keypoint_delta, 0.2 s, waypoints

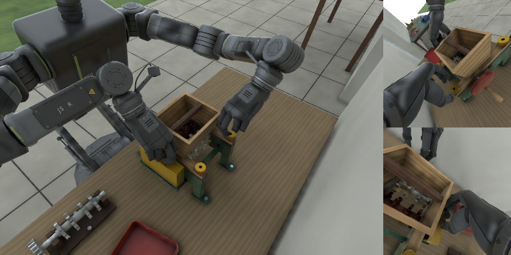R -66 511 354, 0 100 0, 78 0 -62, 31, tips 15 24 124, 24 70 126, 6 70 125, -10 40 67, -21 39 59. L 127 486 428, 0 100 0, 79 0 61, 36, tips 15 -21 124, 23 -72 125, 6 -72 125, -10 -40 66, -21 -39 60. Base. Camera 1455, 2 76 65, 100 -3 0

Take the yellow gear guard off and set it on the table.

R500500500507500494492500506t500504501i500494500m500495500r500500500l500500500 L500500500503499502496499497t500500500i500500500m500500500r500500500l500500500 B500500500
